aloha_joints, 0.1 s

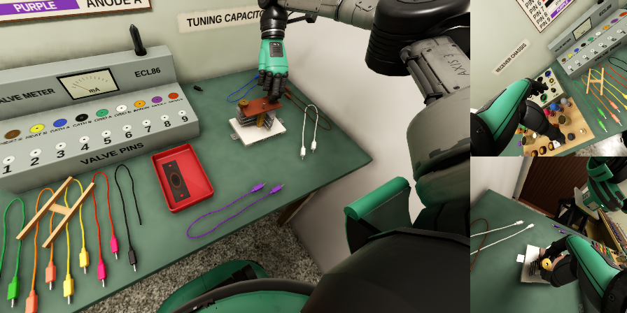R joints 107 42 -117 50 124 -112 -154, 507 -382 904, 0 -1 -100, -94 35 0, 19, tips 15 29 124, 24 63 126, 6 63 125, -10 40 63, -21 39 57. L joints 85 127 -52 140 105 -66 20, 320 378 1071, 0 0 -100, -100 0 0, 96, tips 15 12 123, 21 -106 124, 4 -106 125, -13 -107 122, -28 -104 102. Torso joints 221. Base. Head -28 47. Camera 134 -37 1260, 49 -32 -81, -46 -89 7
[1.486, 2.224, -0.899, 2.447, 1.832, -1.143, 0.343, 1.00, 0.015, 0.012, 0.123, 0.021, -0.106, 0.124, 0.004, -0.106, 0.125, -0.013, -0.107, 0.122, -0.028, -0.104, 0.102, 1.870, 0.741, -2.042, 0.874, 2.168, -1.948, -2.683, 0.20, 0.015, 0.029, 0.124, 0.024, 0.063, 0.126, 0.006, 0.063, 0.125, -0.010, 0.040, 0.063, -0.021, 0.039, 0.057, 0.221, 0.000, 0.000, 0.000, -0.481, 0.820]

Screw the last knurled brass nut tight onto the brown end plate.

[1.486, 2.224, -0.898, 2.448, 1.832, -1.144, 0.345, 1.00, 0.015, 0.012, 0.123, 0.021, -0.106, 0.124, 0.004, -0.106, 0.125, -0.013, -0.107, 0.122, -0.028, -0.104, 0.102, 1.860, 0.770, -2.019, 0.866, 2.215, -1.924, -2.565, 0.05, 0.016, 0.037, 0.122, 0.023, 0.058, 0.124, 0.006, 0.060, 0.124, -0.010, 0.040, 0.060, -0.020, 0.040, 0.054, 0.221, 0.000, 0.000, 0.000, -0.481, 0.820]
